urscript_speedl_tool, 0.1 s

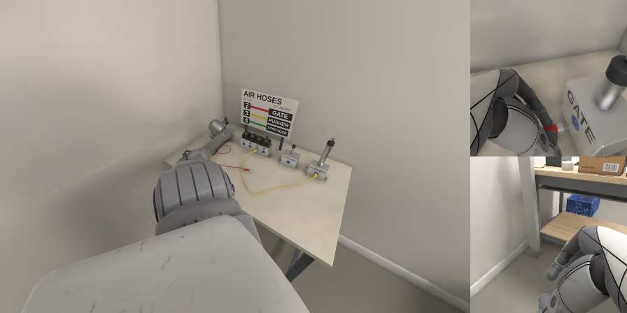R 518 573 -188, 20 82 54, 94 0 -34, 10, tips 17 32 122, 18 70 124, 7 47 80, -11 44 72. L -96 643 925, 44 83 35, 80 -18 -57, 0, tips 18 -40 122, 19 -63 123, 7 -49 67, -11 -47 59. Base. Head 70 41. Camera 1483, 0 66 75, 100 0 0

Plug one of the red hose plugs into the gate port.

speedl(in_tool([0.000, 0.000, 0.000, 0.00, 0.00, 0.00]), a=5) # right
rq_move(229) # right
set_thumb([0.000, 0.000, 0.000]) # right
set_index([0.000, 0.000, 0.000]) # right
set_middle([0.000, 0.000, 0.000]) # right
set_ring([0.000, 0.000, 0.000]) # right
speedl(in_tool([0.017, -0.002, 0.015, -0.03, -0.11, 0.01]), a=5) # left
rq_move(255) # left
set_thumb([0.000, 0.000, 0.000]) # left
set_index([0.000, 0.000, 0.000]) # left
set_middle([0.000, 0.000, 0.011]) # left
set_ring([0.000, 0.000, 0.011]) # left
set_base([0.000, 0.000, 0.00])
set_head([0.00, 0.00])
